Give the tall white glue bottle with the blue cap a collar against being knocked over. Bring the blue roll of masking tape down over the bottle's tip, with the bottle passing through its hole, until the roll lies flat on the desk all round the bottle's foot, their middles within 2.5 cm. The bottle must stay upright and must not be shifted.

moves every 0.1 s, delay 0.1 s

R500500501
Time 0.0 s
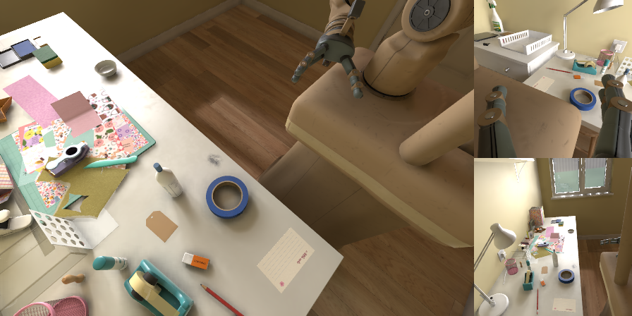C562 R545569330469516406405489529106t500437622i510562623m490562623e563507384

R492496499502501499500t500506500i500494500m500494500
R481490495504503497500t500512500i500489500m500489500
R469489490507505495500t500511500i500489500m500489500
R459492486509507493500t500510499i500490499m500490499
R455499483509507492500t500507499i500490499m500490499
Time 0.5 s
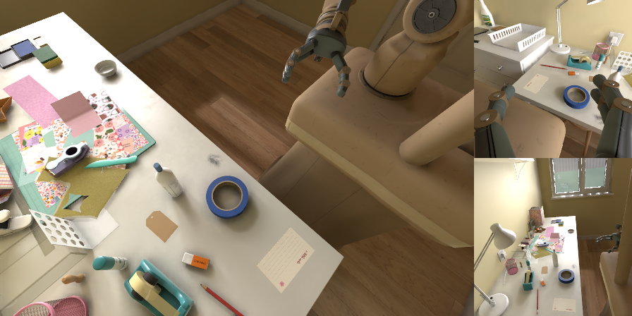C562 R535566327466526410406492533089t500448623i510551624m490551624e560500375

R456507482509508493500t500506500i500489500m500489500
R458516482510508493500t500505500i500488500m500488500
R461523482510508493500t500506500i500488500m500488500
R465529482510508493500t500507500i500488500m500488500
R468533482511508493500t500508500i500494500m500494500
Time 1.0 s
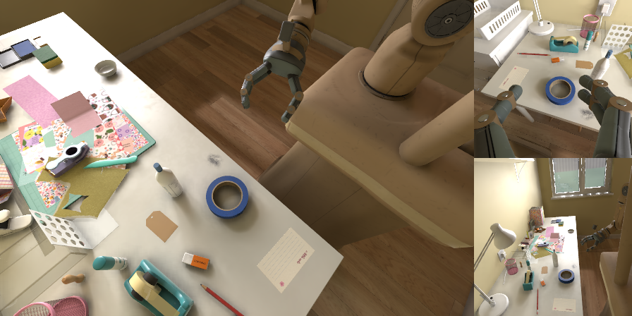C562 R512574316461548421410498544063t500457622i510535623m490535623e550496356

R471536483511508492500t500509500i500495500m500495500
R474539484511508492500t500509500i500496500m500496500
R476541485510508493500t500509500
R477542486510508493500t500505500
R480542488511508493500t500501500i500499500m500499500
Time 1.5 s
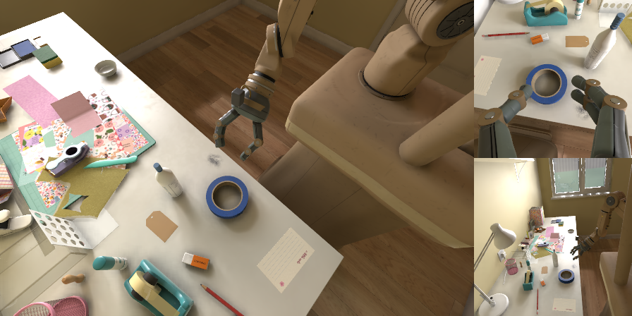C562 R496596306459567438417501556044t500469622i510528623m490528623e538506343

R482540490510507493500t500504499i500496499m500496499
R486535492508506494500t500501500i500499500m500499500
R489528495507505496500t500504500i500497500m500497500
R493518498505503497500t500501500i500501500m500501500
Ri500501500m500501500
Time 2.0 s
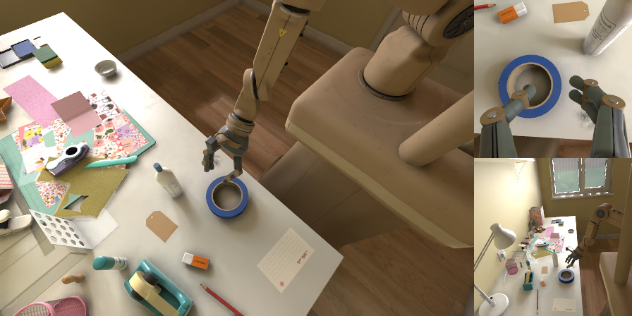C562 R488615301461580454423500564038t500473622i510525623m490525623e531519332

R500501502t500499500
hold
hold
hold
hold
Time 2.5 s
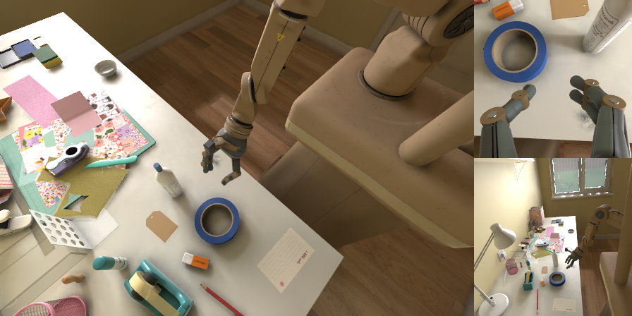C562 R488616301462581455424500565039t500473622i510526623m490526623e531521332

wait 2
R498496493500504500500
R495492483500508500500
R493494476500509500500
R493498474500509500500
R494503478499508500500
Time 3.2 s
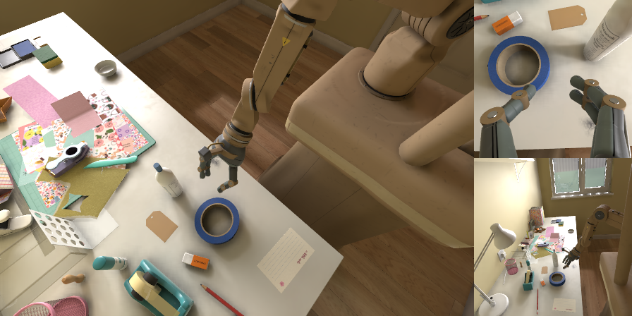C562 R486613295458581459430500571039t500472622i510526623m490526623e533520326

R496507485499507500500
R498505493
R499502499
R500500501
hold
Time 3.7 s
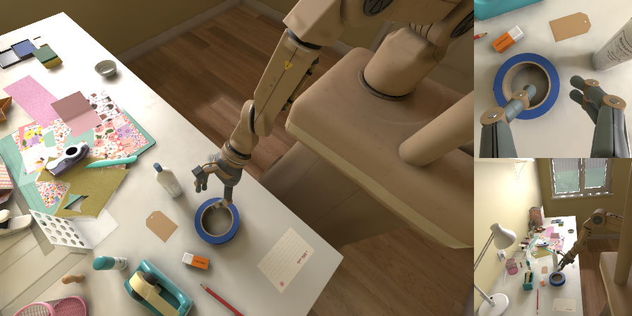C562 R484616287454581463437500578039t500472622i510526623m490526623e534523319

R500501501
R500507501
R500514501
R500518501
R500520501
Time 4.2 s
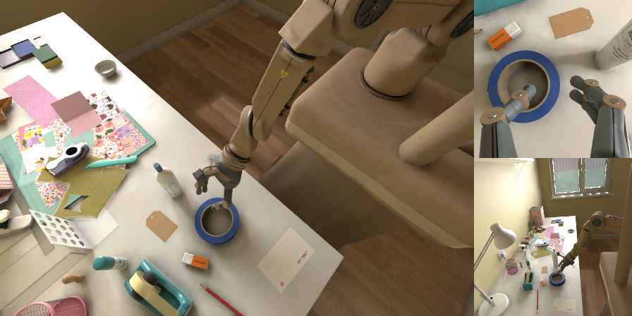C562 R483620287454581463437500578039t500472622i510526623m490526623e533526319

R500519501
R501516501
R501511501
R500506501
R500503502
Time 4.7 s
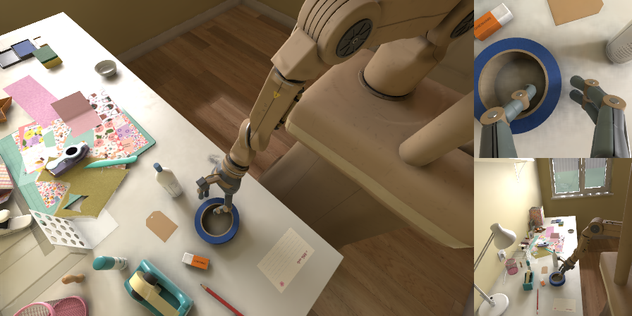C562 R483629287454581463437500578039t500472622i510526623m490526623e531535318

hold
R501500501
hold
Rt500503500i500498500m500498500
Rt500505500i500495500m500495500
hold
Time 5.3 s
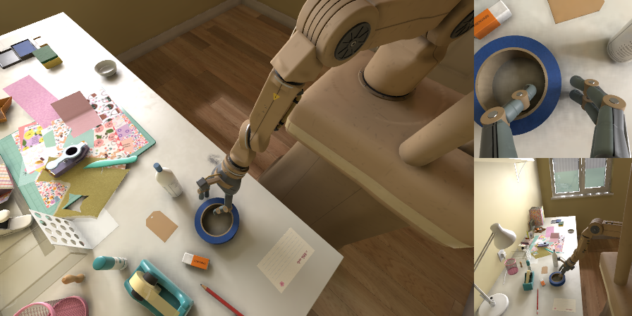C562 R483629287454581463437500578037t500474622i510526623m490526623e531536318

Rt500505500i500495500m500495500
Rt500505500i500495500m500495500
Rt500505500
Rt500505500i500495500m500495500
Rt500505500i500496500m500496500
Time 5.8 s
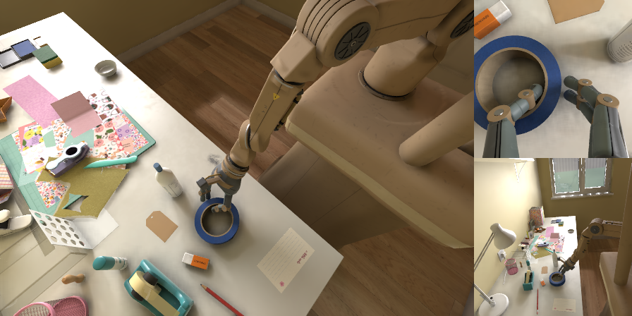C562 R483629287454581463437500578023t500481622i510519623m490519623e531536318

Rt500505500i500496500m500496500
Rt500505500i500495500m500495500
Rt500505500
Rt500499500i500501500m500495500
Rt500501500i500499500m500499500
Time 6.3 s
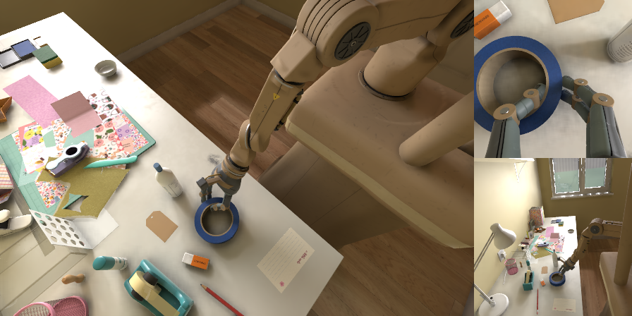C562 R483629287454581463437500578013t500486623i510515624m490513623e531536318

Rt500511495i500491497m500493497
Rt500521490i500484494m500487494
Rt500526485i500480491m500482491
R500499501m500482491
R500498501t500524486m500481491
R501496502
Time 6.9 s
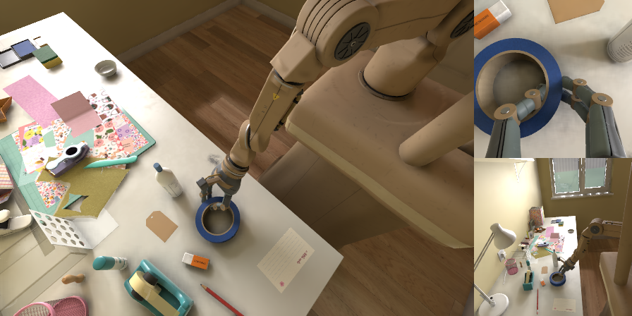C562 R483629287454581463437500578010t500488622i510513623m490512623e531536318

R501490505
R500482509
R500472514
R500464517500501500500
R500458520
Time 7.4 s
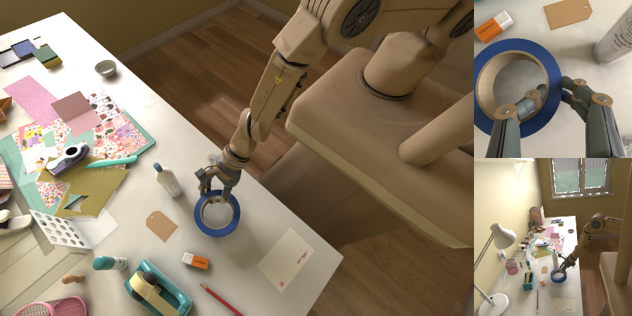C562 R483621290454581463437500578010t500488622i510513623m490512623e532528321

R498455522500501500500
R496455524500502500500
R495456525500503500500
R490457524500503500500
R484460524499503500500
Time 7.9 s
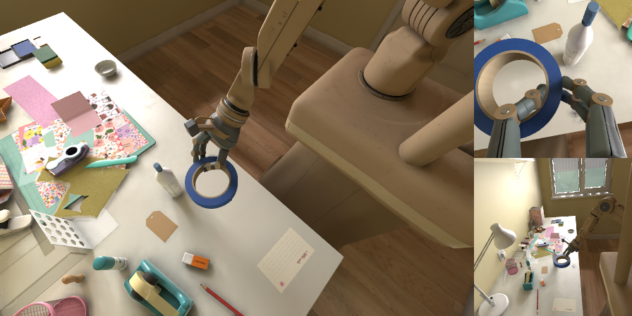C562 R482597302453581464440500580010t500488622i510513623m490512623e538508330

R474468521499504500500
R465477517500505500500
R461487510501505500500
R461496504501504500500
R468501500500504500500
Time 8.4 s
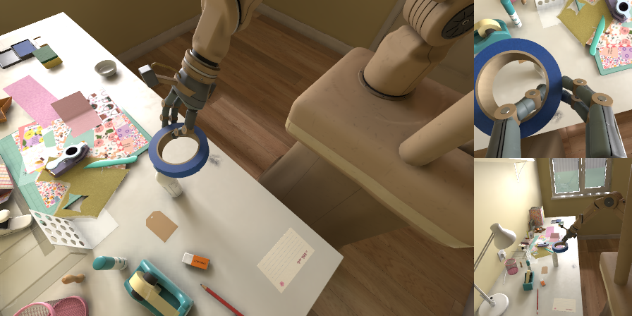C562 R466582311450581468446500584010t500488621i510513623m490512623e538506336

R478502499
R489501498500502501500
R497500499
hold
R501500501
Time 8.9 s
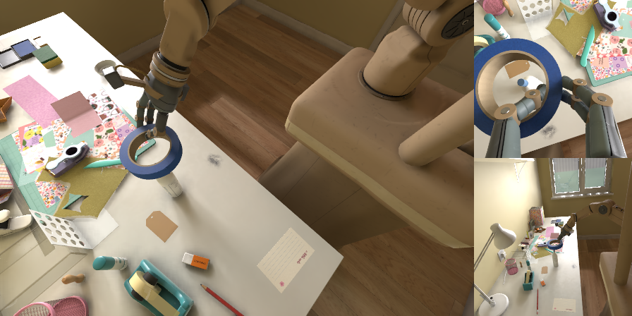C562 R455583311449581471450500586010t500488621i510513623m490512623e533515335

R501501501
R501507501t500523488i500480491
R501514500
R500523500
R500531501
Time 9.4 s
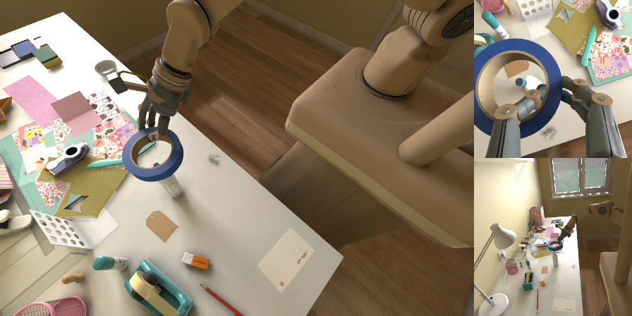C562 R455586310449581470450500586010t500488622i510513623m490512623e532517334

R501534501
R501534501
R501534501
R501534502
R501534501
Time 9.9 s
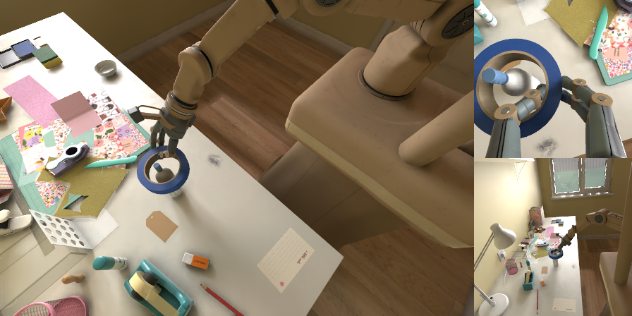C562 R455605310449581470450500586010t500488622i510513623m490512623e528529334

R501533501
R502530501
R502527501499500500500
R501523501
R501518501
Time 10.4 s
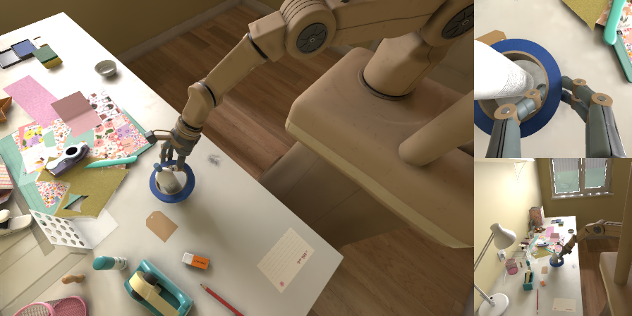C562 R455623310449581470449500586010t500488622i510513623m490512623e527545334

R501512501
R502508501
R501504501
R501502501
hold
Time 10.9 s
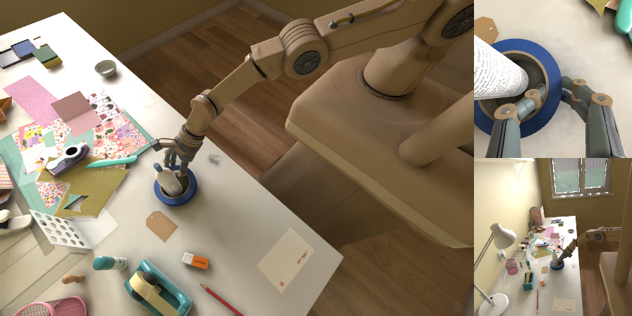C562 R455629310449580470450500586010t500488622i510513623m490512623e529555334

hold
R501500502t500514494i500489496m500489496
R500500502t500501500i500499500m500499500
Rt500499500i500501500m500501500
Rt500499500i500501500m500501500
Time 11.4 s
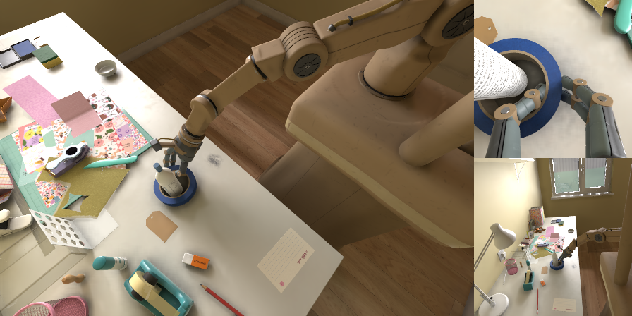C562 R455629310449580470449500586012t500487622i510514623m490513623e529556334

Rt500499500i500502500m500502500
Rt500498500i500502500m500502500
Rt500496499i500504499m500504499
R501498501t500497499i500502499
R501493501i500501500m500504500
R501487501t500499500m500501500
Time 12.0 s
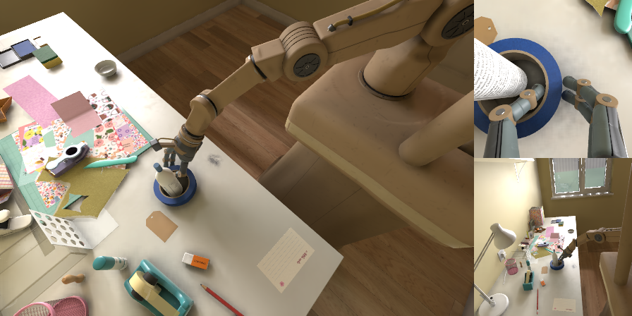C562 R455629311449580470450500586020t500483622i510518623m490517622e529556334

R502481502t500499501m500500501
R503476505
R505470511
R508465518
R511462524
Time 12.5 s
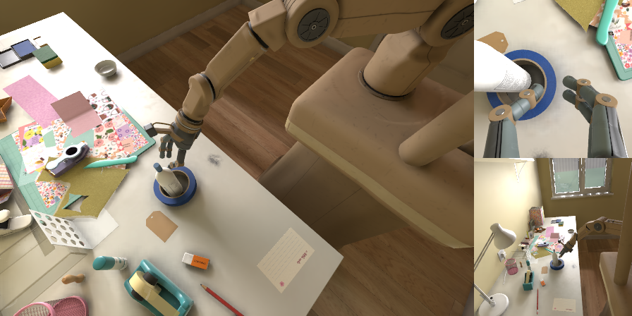C562 R456616314449580470450500586022t500481622i510518623m490518623e527540335

R512462526
R511467524
R509474519
R505485511
R502495504
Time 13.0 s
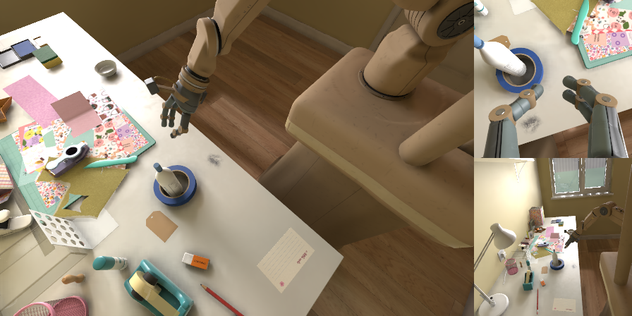C562 R460599325448580470450500586022t500481623i510518623m490518623e530519342

hold
hold
hold
hold
hold
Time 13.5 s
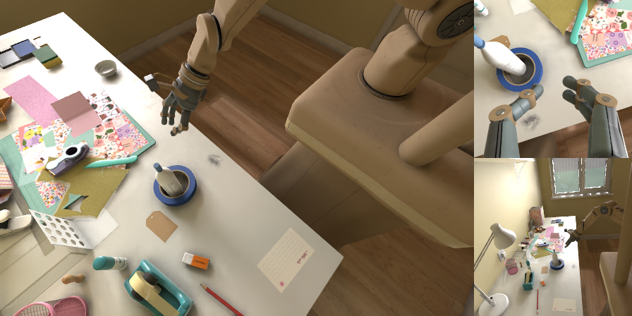C562 R460598325449580470450500586022t500481623i510518623m490518623e531518343

hold
hold
hold
hold
hold
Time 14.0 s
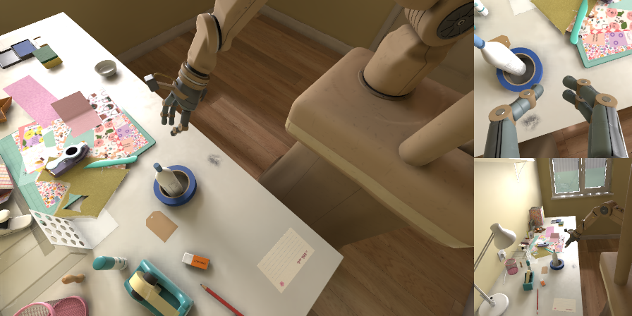C562 R460598325449580470450500586022t500481623i510518623m490518623e531518343

done
